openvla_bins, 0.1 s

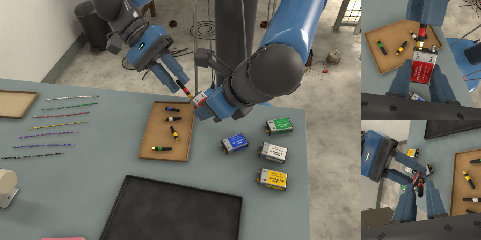R -4 -83 570, 65 76 8, -70 55 46, 20. L 59 -27 576, -35 20 92, 68 -62 39, 34. Camera 542, -12 -63 -77

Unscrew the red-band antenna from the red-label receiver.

128 128 128 128 128 128 1 128 128 128 128 128 128 0
